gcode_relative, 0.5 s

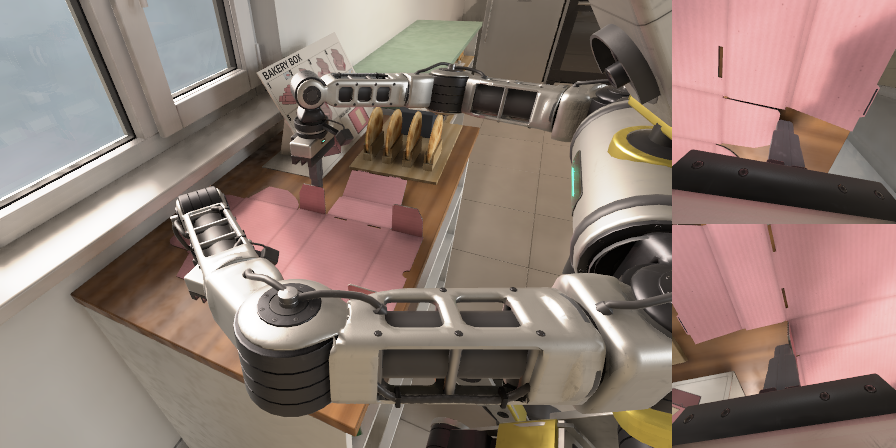R 566 -123 74, 0 2 -100, -2 100 2, 0. L 560 202 14, 0 1 -100, -1 100 1, 0. Base. Camera 199 489 525, 37 -69 -63, -90 -43 -5

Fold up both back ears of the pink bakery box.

T1 G91 G1 X-1.6 Y55.9 Z-44.9 A8.4 B-0.1 C-0.3 S0.0
T2 G91 G1 X0.4 Y0.4 Z0.2
